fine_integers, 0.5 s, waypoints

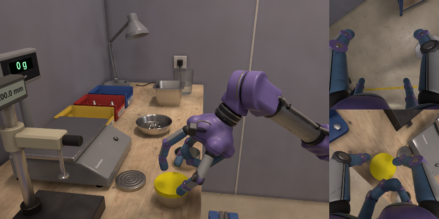R 734 -325 79, 56 -5 -83, -9 -100 0, 95, tips 0 -62 179, 44 0 179, 0 52 179, 26 0 113. L 461 412 299, 31 11 -94, 17 -98 -6, 195, tips 0 110 179, 110 0 179, 0 -110 179, -110 0 179. Camera 830 228 474, -9 -93 -37, -99 10 -1
73441,-32500,7859,29747,-1377,9116,9526,0,-6245,17887,4448,-9,17887,-2,5241,17909,2564,-1,11336,46121,41181,29898,-30013,-2458,-4967,19540,0,10979,17881,10987,1,17877,3,-10987,17877,-10987,-3,17877

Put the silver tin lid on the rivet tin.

81278,-37447,9772,29088,-1100,11014,9506,0,-6264,17884,4502,-9,17853,-1,5266,17838,2553,-1,11335,46115,41190,29894,-30015,-2454,-4966,19540,0,10979,17881,10987,1,17877,3,-10987,17877,-10987,-3,17877
